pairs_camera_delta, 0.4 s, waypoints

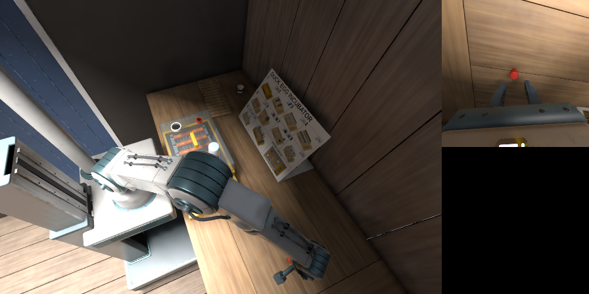R 248 371 718, 13 44 89, -61 -67 42, 39. Base. Camera 881, 0 -55 -83

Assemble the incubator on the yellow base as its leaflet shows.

position x=+0 y=+28 z=+39 rotation rx=-0.8 ry=+1.1 rz=+0.5 | base forward=+0 left=+0 turn_left=+0.0
